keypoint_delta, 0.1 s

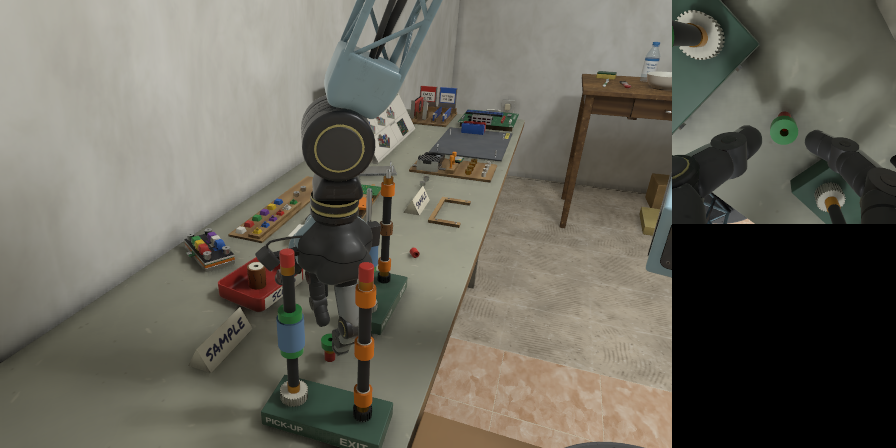R -8 437 577, -3 100 5, -42 -6 91, 38, tips 0 -32 176, 30 123 158, 0 29 178, -30 124 157. Camera 499, 0 43 90, 100 0 0

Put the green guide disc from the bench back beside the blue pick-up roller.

R500513500501501496497501505t500500501i500503497m500500500r500501500
